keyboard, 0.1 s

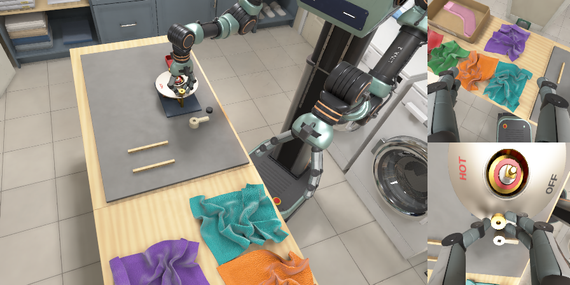R -66 817 914, 0 100 0, 84 0 54, 22, tips 0 -21 146, 12 18 147, -12 18 147. L 207 584 393, -42 82 -40, -69 0 72, 126, tips 0 75 145, 12 -74 147, -12 -74 147. Base. Camera 933, 6 78 62, 100 -7 0

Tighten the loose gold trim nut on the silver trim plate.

R> e1 x4 index 0 -1 0 middle 0 -1 0
